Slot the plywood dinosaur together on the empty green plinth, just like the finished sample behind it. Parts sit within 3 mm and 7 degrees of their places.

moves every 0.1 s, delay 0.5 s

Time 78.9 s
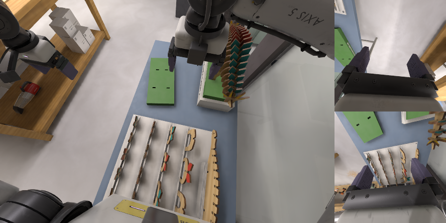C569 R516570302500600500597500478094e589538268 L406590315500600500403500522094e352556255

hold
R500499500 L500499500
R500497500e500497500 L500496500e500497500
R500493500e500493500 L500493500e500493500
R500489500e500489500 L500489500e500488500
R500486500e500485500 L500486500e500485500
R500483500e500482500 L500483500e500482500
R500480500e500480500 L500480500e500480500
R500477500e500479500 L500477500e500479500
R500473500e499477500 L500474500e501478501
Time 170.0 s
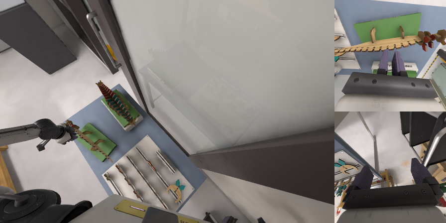C569 R577689168485595472559486421094e564610110 L363681280497600498445500583013e344565244

L543512464498519500500
L542512464497519501500
L542511465497519500500e510539509
L542511464497519500500e513543509
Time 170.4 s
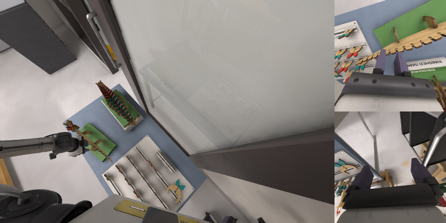C569 R577689168485595472559486421094e564610110 L384687263494600495473504596024e344573246

L543512465497519500500e517548508
L543512464496519500500e520550506
L542512464497519500500e524551504
L542512463497519500500e527552502
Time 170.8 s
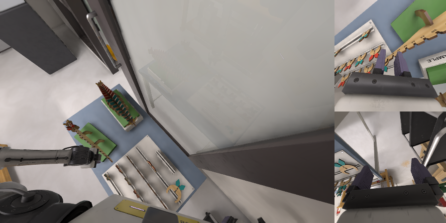C569 R577689168485595472559486421094e564610110 L401692247492599492501508600024e347588249

L543512464496518499500e532552500
L543512465496518499500e536551498
L542512464496519500500e540549496
L542512464496519499500e544546495
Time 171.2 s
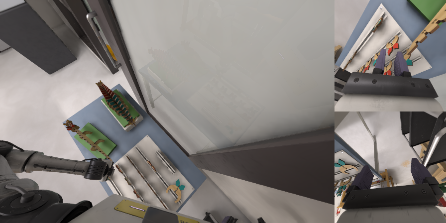C569 R577689168485595472559486421094e564610110 L419697232490599491529512595024e356609252

L540512467496518499500
L534511471497515499500
L525510478497511500500
L514510488498506500500
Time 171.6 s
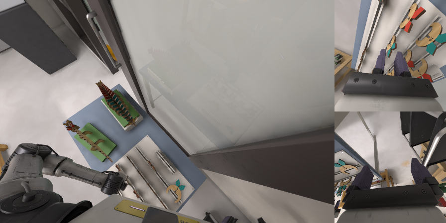C569 R577689168485595472559486421094e564610110 L435701218488599489551516585024e367625252

L505508496
hold
hold
hold
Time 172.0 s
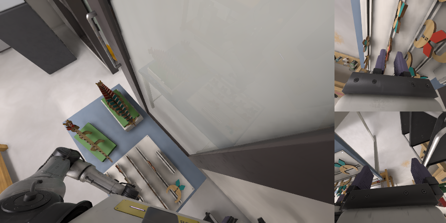C569 R577689168485595472559486421094e564610110 L452707204486598487571519568024e388645248

L499504500500501500500
L498509498501501499500
L497516497
L496520496501500499500
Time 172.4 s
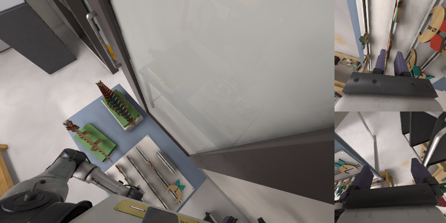C569 R577689168485595472559486421094e564610110 L453709203486598486572520567024e389646247

L496518497501500499500
L497512497501500499500
hold
hold
hold
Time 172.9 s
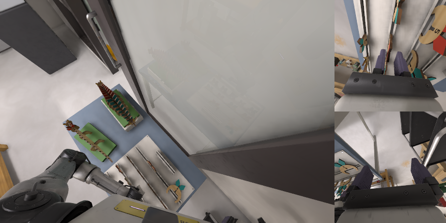C569 R577689168485595472559486421094e564610110 L452712202486598487573519566024e389647247

L500500500500500500476
hold
hold
hold
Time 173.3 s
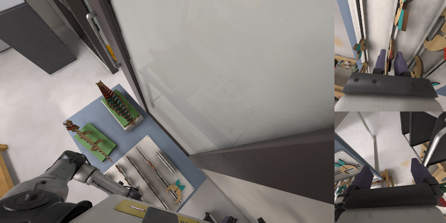C569 R577689168485595472559486421094e564610110 L451718201487599489573517566024e389647245

hold
hold
hold
hold
hold
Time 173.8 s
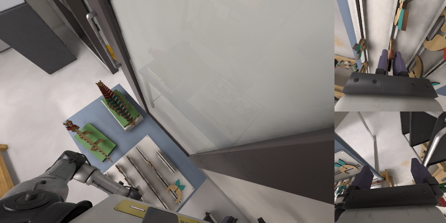C569 R577689168485595472559486421094e564610110 L451718201487599489573517566008e389647245

hold
L500495501
L500488502
L496480505500498500500
L488475509501495500500
L474474514502490500500
L461476518503486501500
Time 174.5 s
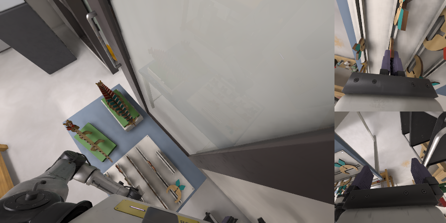C569 R577689168485595472559486421094e564610110 L451718201487599489573517566006e389647245

L453479519503484501500e454457505
L452482521503483501500
L452483523503482501500
L453484525503482500500
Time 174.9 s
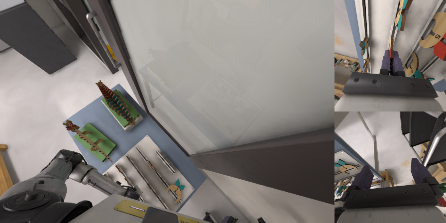C569 R577689168485595472559486421094e564610110 L448709204488599489570516570006e381641247

L455484527503482500500
L457483531503482500500
L459483533503482500500
L460483534503481500500
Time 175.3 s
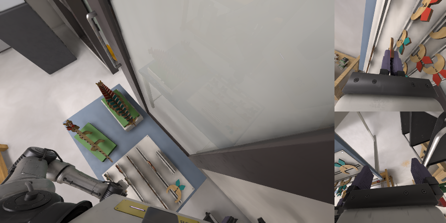C569 R577689168485595472559486421094e564610110 L431701211489599490553514583006e367627248

L462484535503481500500
L463484536503482500500
L463483537502482500500
L464483537502481500500
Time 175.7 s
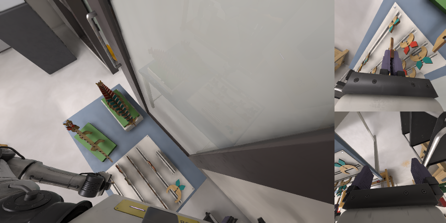C569 R577689168485595473559486421094e564610110 L412694223492599492529510595006e351602248

L465483538503481500500
L466484539503482500500
L466484540502482500500
L466484539502481500500e500480491
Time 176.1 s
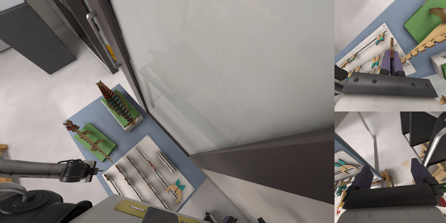C569 R577689168485595473559486421094e564610110 L396687238494600494502506600006e345580246

L466484539502481499500
L466485539502481499500
L466486540502481499500
L467487540502481499500
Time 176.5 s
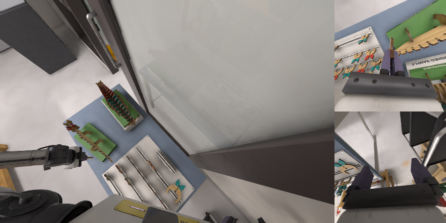C569 R577689168485595472559486421094e564610110 L381680254495600496475503597006e343563243

L467489539501481499500
L467493538501482499500
L469504536501483499500
L473515532501485499500
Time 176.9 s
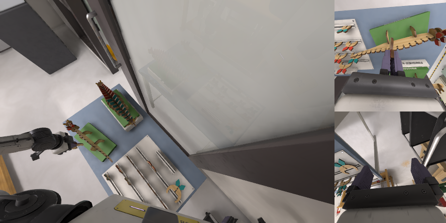C569 R577689168485595472559486421094e564610110 L366673271497600497449501586006e343556240

L485528519501491500500
L495535506
L500530499
L500519498500500500500
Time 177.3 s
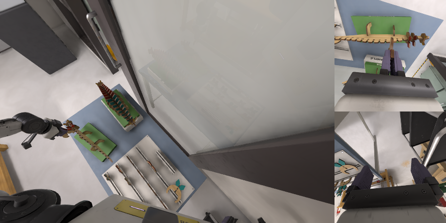C569 R577689168485595472559486421094e564610110 L351668290500600499426500567006e343559242

L500508499
hold
hold
hold
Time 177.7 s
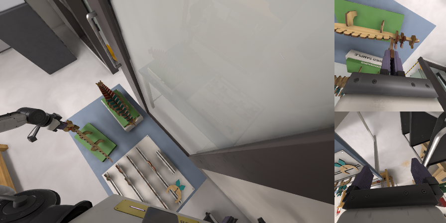C569 R577689168485595472559486421094e564610110 L345678297500600500419500558006e344568246

L500508500500500500508
L501515500
L502516499
L500512500500500501500
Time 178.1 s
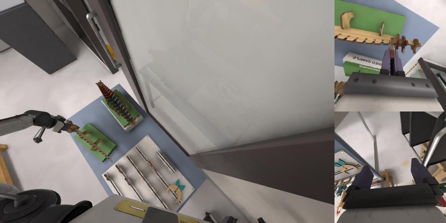C569 R577689168485595472559486421094e564610110 L345683297500600500419500558006e345572247

L499511500
L500510500
L500510500
L500509500
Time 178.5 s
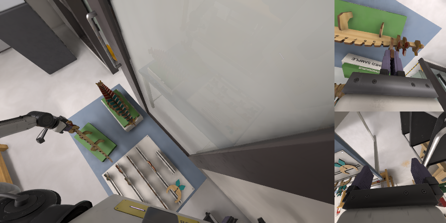C569 R577689168485595472559486421094e564610110 L346687297501600500419500558006e345574248

L500508500
L500507500
hold
hold
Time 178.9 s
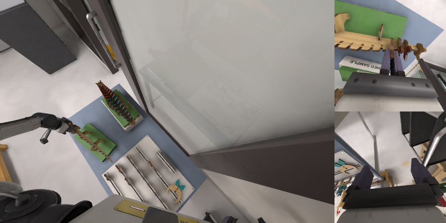C569 R577689168485595472559486421094e564610110 L345692297500600500419500558006e346579250

hold
hold
L500500500500500500510
L500500500500500500507
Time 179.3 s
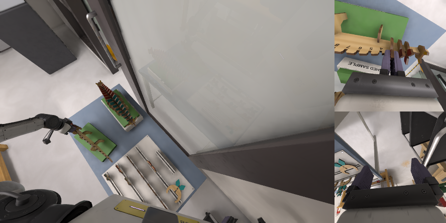C569 R577689168485595472559486421094e564610110 L345695297500600500419500558006e346581251

hold
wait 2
L501495500
L501488500
L500477500
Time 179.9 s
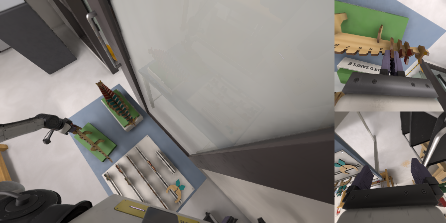C569 R577689168485595472559486421094e564610110 L345695297500600500419500558009e346581251

L503468499500501500500
L513462494499506500500
L524464488499510501500
L533476481499514501500
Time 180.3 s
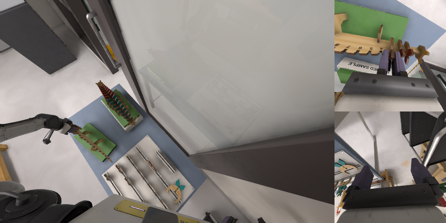C569 R577689168485595472559486421094e564610110 L346694297500600500419500558013e346580251

L538490477498517501511
L541501476497519500500
L542506477498519500500
L541509476498518501500
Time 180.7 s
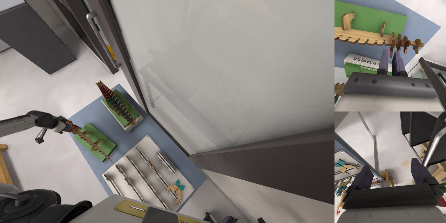C569 R577689168485595472559486421094e564610110 L348682296499600500421500561013e344570247

L541509476498518501500
L540509476498518500500
L540509476497518500500
L540508476497518501500
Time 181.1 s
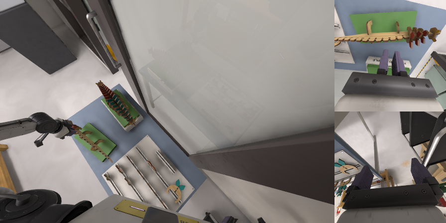C569 R577689168485595472559486421094e564610110 L363676287497600498437500578013e344563244

L541508477498519501500
L541509476497519500500
L540509476497518500500
L540508477497518500500e509533511
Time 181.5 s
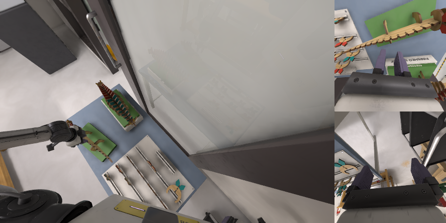C569 R577689168485595472559486421094e564610110 L382680275495600496463502593024e344570247

L540508476497518500500e512536512
L541508477497518500500e515539513
L541509476497518500500
L541509477497518499500
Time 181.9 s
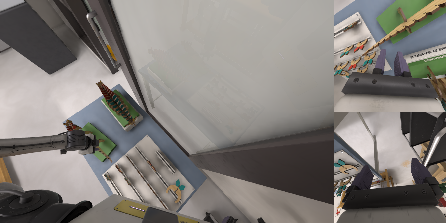C569 R577689168485595472559486421094e564610110 L399683265493600493490506599024e346583250

L540509476496518499500
L540509476496518500500
L540510476497518500500
L541511476497518499500
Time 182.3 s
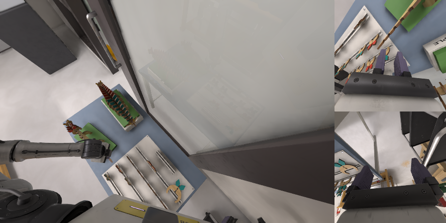C569 R577689168485595472559486421094e564610110 L416687255491599492516510598024e353600255

L540511476496518499500
L540513477496518499500
L538515478496517499500
L530520482497514500500
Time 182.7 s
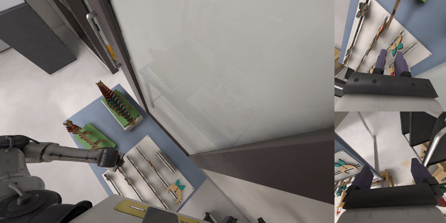C569 R577689168485595472559486421094e564610110 L433691245488599489542514590024e365618258

L520522488498509500500
L510519494
L502514498
L499507500
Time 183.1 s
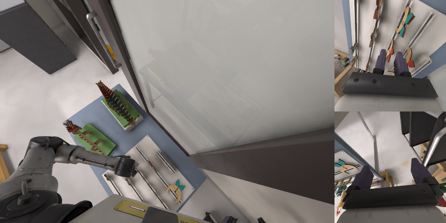C569 R577689168485595472559486421094e564610110 L448695236487598488562518577024e377631260

hold
L500500501500501500500
hold
L500500500
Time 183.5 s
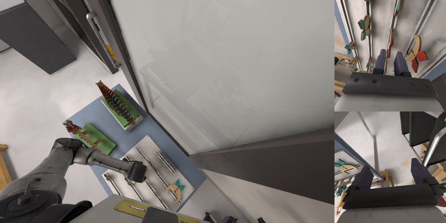C569 R577689168485595472559486421094e564610110 L458704230485598487572520566024e388641259

L500501499
L500505499
L499510499
L497518497
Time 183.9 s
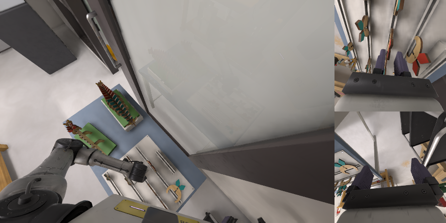C569 R577689168485595472559486421094e564610110 L458705230485598487572520566024e388641259

L496522496
L496519497
L498513499
L499506500
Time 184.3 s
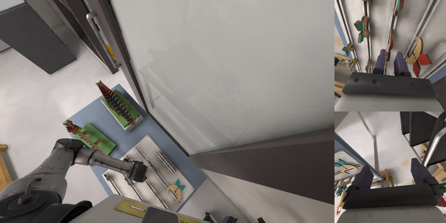C569 R577689168485595472559486421094e564610110 L457708230485598487573520566024e389641258

hold
L500500500500500499476
hold
hold
